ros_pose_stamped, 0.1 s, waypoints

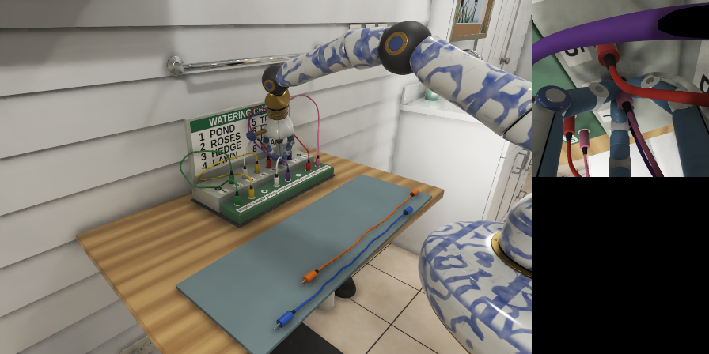R 717 67 74, 20 -20 -96, 82 -50 28, 7, tips 0 -10 144, 11 7 146, -10 5 145. Base. Camera -53 631 446, 76 -50 -42, -56 -83 -1
pose: {position: {x: 0.7169, y: 0.0671, z: 0.0737}, orientation: {x: 0.866, y: 0.479, z: 0.043, w: 0.137}}
gripper: {position: 0.0070}
thumb: {thumb_x: 0.0000, thumb_y: -0.0100, thumb_z: 0.1439}
index: {index_x: 0.0113, index_y: 0.0069, index_z: 0.1456}
middle: {middle_x: -0.0100, middle_y: 0.0051, middle_z: 0.1449}
base: {forward: 0.0000, left: 0.0000, turn_left: 0.000}

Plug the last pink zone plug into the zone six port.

pose: {position: {x: 0.7177, y: 0.0661, z: 0.0594}, orientation: {x: 0.867, y: 0.479, z: 0.039, w: 0.135}}
gripper: {position: 0.0151}
thumb: {thumb_x: 0.0000, thumb_y: 0.0091, thumb_z: 0.1323}
index: {index_x: -0.0170, index_y: -0.0099, index_z: 0.1240}
middle: {middle_x: 0.0167, middle_y: -0.0100, middle_z: 0.1240}
